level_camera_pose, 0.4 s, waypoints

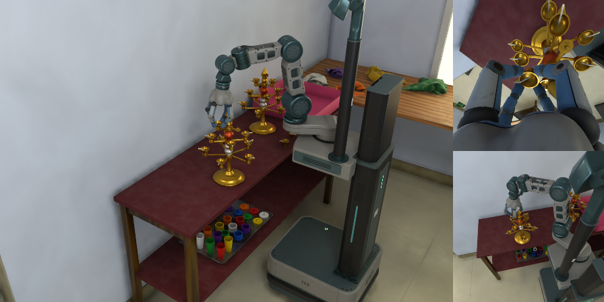R -39 966 1877, -12 99 -8, 82 5 -58, 33, tips 0 -26 157, 27 0 157, 0 27 157, -26 0 157. Base. Camera 1273, 0 51 86, 100 0 0
R490741719488599492582505442033t500500500i500500500m500500500r500500500 B500500500

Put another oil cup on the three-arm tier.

R490741719488599492582506442035t500498500i502500500m500502500r498500500
